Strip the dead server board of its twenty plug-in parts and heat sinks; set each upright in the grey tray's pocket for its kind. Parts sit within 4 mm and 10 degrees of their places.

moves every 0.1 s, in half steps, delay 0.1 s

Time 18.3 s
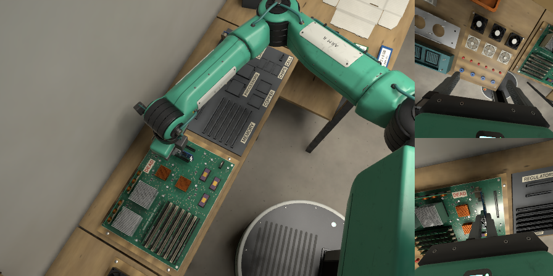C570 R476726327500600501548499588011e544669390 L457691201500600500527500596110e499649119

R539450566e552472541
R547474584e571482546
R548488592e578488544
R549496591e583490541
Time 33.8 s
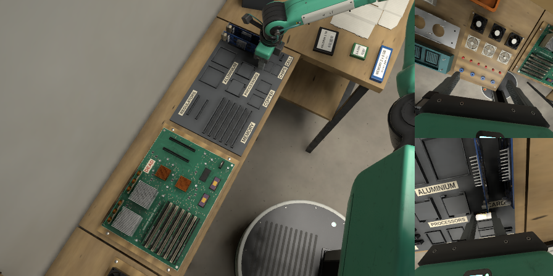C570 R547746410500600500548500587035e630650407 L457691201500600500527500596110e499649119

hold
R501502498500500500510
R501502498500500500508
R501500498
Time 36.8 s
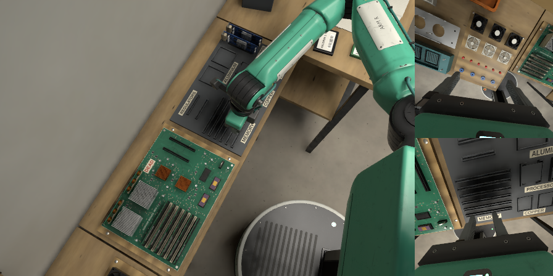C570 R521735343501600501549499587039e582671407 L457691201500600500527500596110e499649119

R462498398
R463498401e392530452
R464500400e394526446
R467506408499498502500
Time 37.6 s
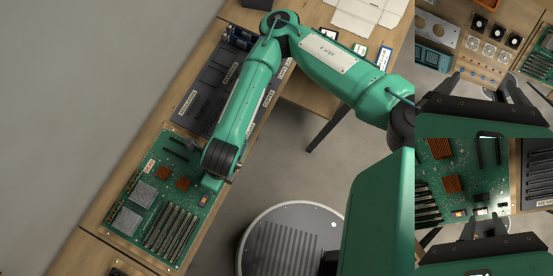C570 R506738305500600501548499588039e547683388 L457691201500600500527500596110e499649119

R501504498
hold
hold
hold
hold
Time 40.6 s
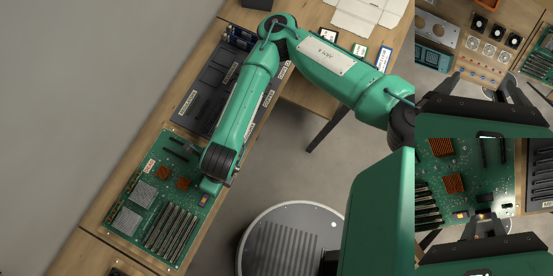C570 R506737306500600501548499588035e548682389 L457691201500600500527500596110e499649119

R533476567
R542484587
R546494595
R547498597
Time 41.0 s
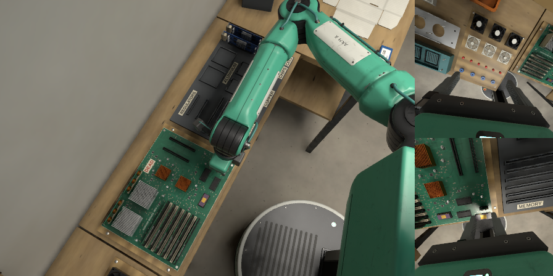C570 R513734321500600500548500588035e560677398 L457691201500600500527500596110e499649119

R547498597
R546500595
R546500595
R546498598
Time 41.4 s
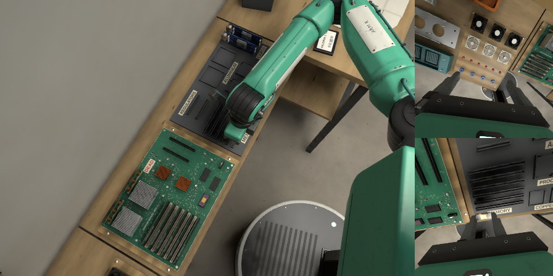C570 R524734345500600500548500588035e591668409 L457691201500600500527500596110e499649119

R546498595
R546500595
R544500594
R544498594
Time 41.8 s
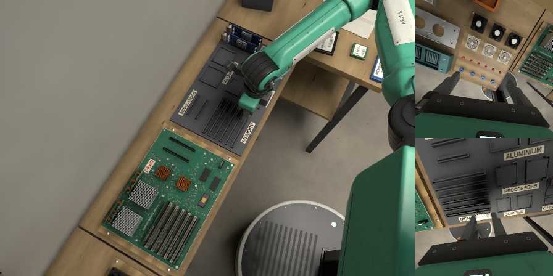C570 R533734363500600500548500588035e608661411 L457691201500600500527500596110e499649119

R546498595
R546498598
R547500597
R546502595
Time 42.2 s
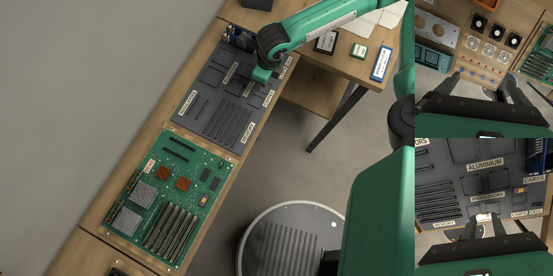C570 R544734387500600500548500588035e630650407 L457691201500600500527500596110e499649119

R544508591
R538520579e530490492
R531532560
R517530535
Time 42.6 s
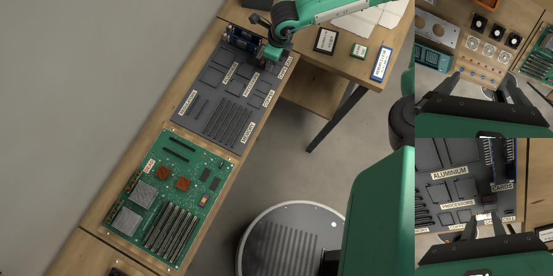C570 R552738403500600500548500588035e637647405 L457691201500600500527500596110e499649119

R508526515
R503514503
hold
hold
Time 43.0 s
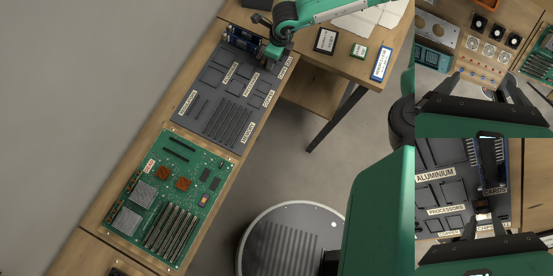C570 R553743407501600500548500588035e637647405 L457691201500600500527500596110e499649119

hold
hold
R500496497
R498496496
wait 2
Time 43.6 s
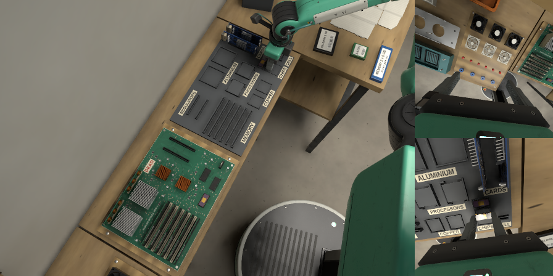C570 R553742406500600500548500588035e637647405 L457691201500600500527500596110e499649119

hold
R501508498
R501518498
R501516498
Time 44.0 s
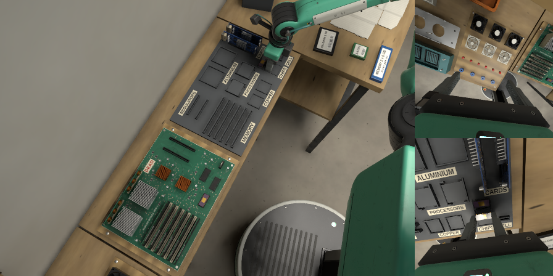C570 R553744406501600500548500588035e636648406 L457691201500600500527500596110e499649119

R501510498
R503508497
R503506497
hold
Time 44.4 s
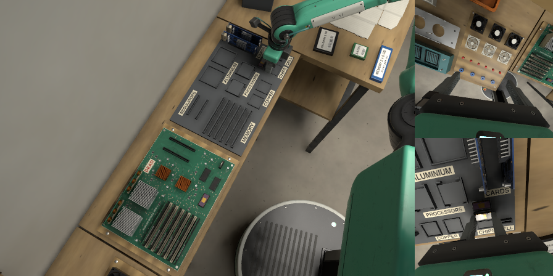C570 R553747406500600500548500588035e635648406 L457691201500600500527500596110e499649119

hold
R503500500500502500510
R503500500500502500508
R503502500500500500500
hold
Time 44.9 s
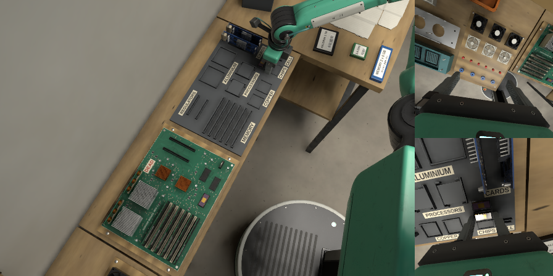C570 R553747406500600500549500587043e635648406 L457691201500600500527500596110e499649119

hold
hold
R501480498
R498458496
R489440475
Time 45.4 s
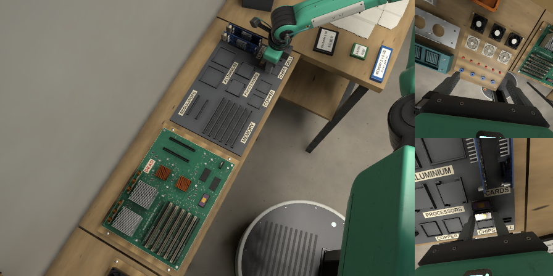C570 R553745406500600500548500588043e636648406 L457691201500600500527500596110e499649119

R479434454
R466450428
R458472407500500500496
R453488401
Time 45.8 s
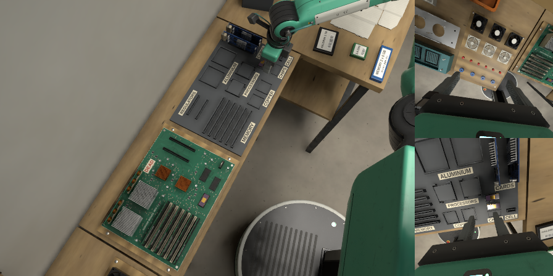C570 R548733397500600500548500588043e636647406 L457691201499600500527500596110e499649119

R452496398
R454498399
R454498396
R454498399
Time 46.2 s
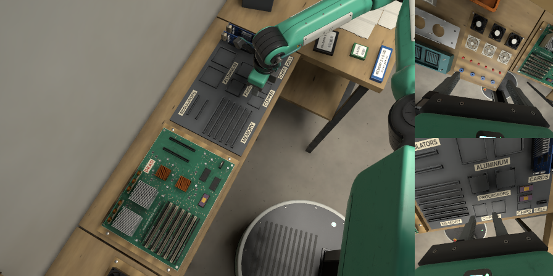C570 R536732372500600501548499587039e616657410 L457691201500600500527500596110e499649119

R452498398e395542504
R452500398e388536497
R453498401
R455498400
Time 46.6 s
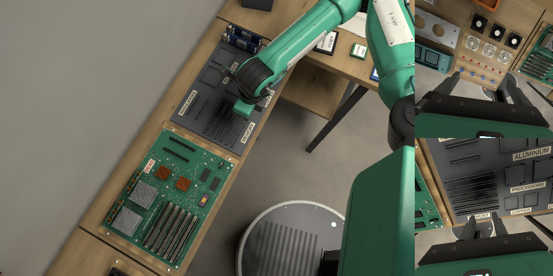C570 R525732350500600501548499587039e592666410 L457691201500600500527500596110e499649119

R455498398
R454498399
R453498401
R454498399
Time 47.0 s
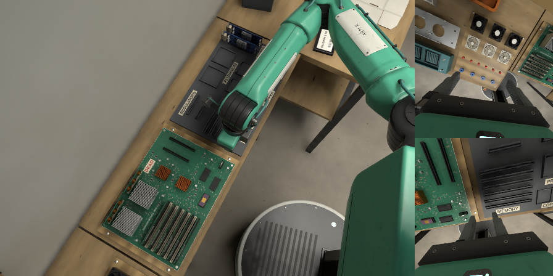C570 R516732331500600501549499587039e572673404 L457691201500600500527500596110e499649119

R454498399
R454500399e396518431
R456506403
R460516414
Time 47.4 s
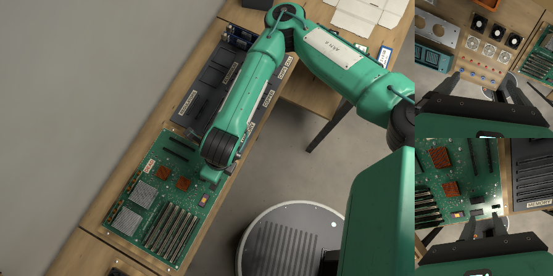C570 R505732308500600501548499587039e548679390 L457691201500600500527500596110e499649119

R468526429
R483530457
R494526485
R500514497
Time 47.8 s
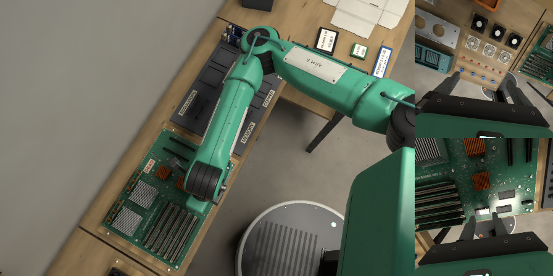C570 R497738293500600501548499587039e535684377 L457691200500600500527500596110e499649119

R502504501
hold
hold
hold
hold
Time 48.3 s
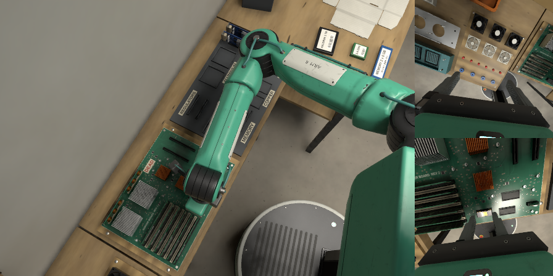C570 R497739292500600501548499587039e535685377 L457691201500600500527500596110e499649119

R503498503
R505498504
hold
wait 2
R503510503
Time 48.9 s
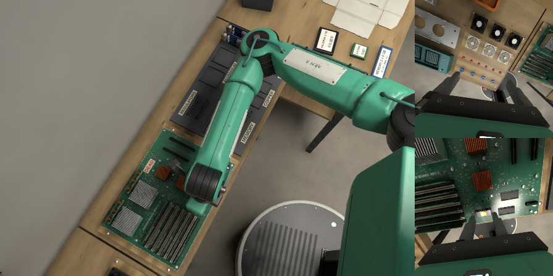C570 R498739293500600501548500587039e535684377 L457691201500600500527500596110e499649119

R503518503
R503518500
R503512500
hold
